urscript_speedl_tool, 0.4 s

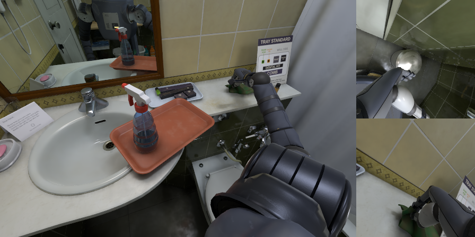R 294 422 729, -3 87 50, -5 -50 87, 1, tips 13 34 124, 21 50 125, 4 50 126, -13 47 122, -27 49 109. L -321 801 -101, 3 20 98, 48 -86 16, 96, tips 15 12 123, 21 -106 124, 4 -106 125, -13 -107 122, -28 -104 102. Base. Head -44 43. Camera 1284, 0 68 73, 100 0 0

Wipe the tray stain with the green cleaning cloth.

speedl(in_tool([-0.065, -0.078, -0.178, 0.00, 0.00, 0.00]), a=5) # right
rq_move(255) # right
set_thumb([0.000, 0.000, 0.000]) # right
set_index([0.000, 0.000, 0.000]) # right
set_middle([0.000, 0.000, 0.000]) # right
set_ring([0.000, 0.000, 0.000]) # right
set_little([0.000, 0.000, 0.000]) # right
speedl(in_tool([0.000, 0.000, 0.000, 0.00, 0.00, 0.00]), a=5) # left
rq_move(0) # left
set_thumb([0.000, 0.000, 0.000]) # left
set_index([0.000, 0.000, 0.000]) # left
set_middle([0.000, 0.000, 0.000]) # left
set_ring([0.000, 0.000, 0.000]) # left
set_little([0.000, 0.000, 0.000]) # left
set_base([0.000, 0.000, 0.000])
set_head([0.00, 0.00])
